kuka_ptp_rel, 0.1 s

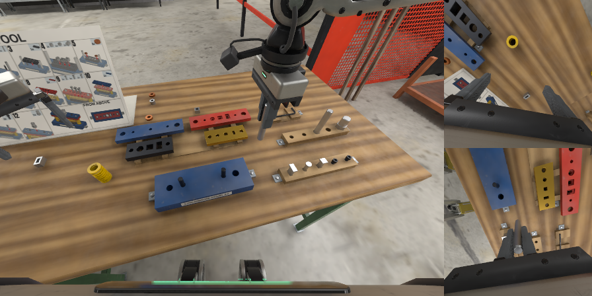R joints 121 30 -113 109 -66 76 -33, 394 -97 1031, 0 -1 -100, 97 23 0, 15. L joints 130 85 -123 111 -84 95 -104, 359 411 1011, 0 0 -100, -77 64 0, 110. Torso joints 417. Base. Head 0 52. Camera 115 0 1283, 62 0 -79, 0 -100 0

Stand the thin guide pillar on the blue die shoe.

R: PTP_REL {A1 -0.45, A2 -3.67, A3 1.14, A4 -0.24, A5 0.29, A6 -0.83, A7 3.41}
R: GRIP(0.0)
